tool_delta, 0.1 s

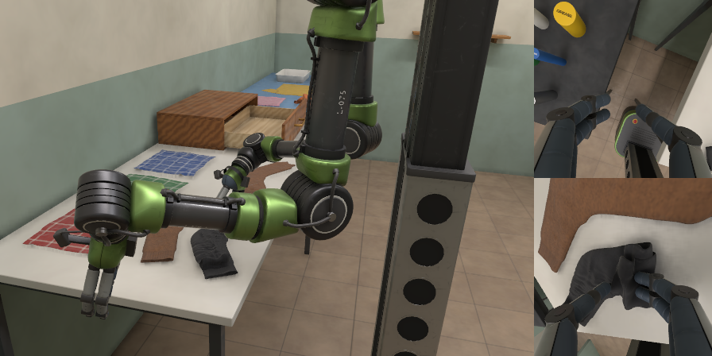R -107 600 1189, -24 91 -35, 52 42 74, 32, tips 0 -25 146, 12 24 147, -12 24 147. L -271 492 645, -21 98 -1, -3 0 100, 34, tips 0 26 145, 12 -25 147, -12 -25 147. Base. Camera 642, 1 37 93, 100 -3 0

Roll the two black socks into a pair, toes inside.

R500503497515500500481t500514495i500490497m500490497 L500500500500500500501t500500500i500500500m500500500 B500500500
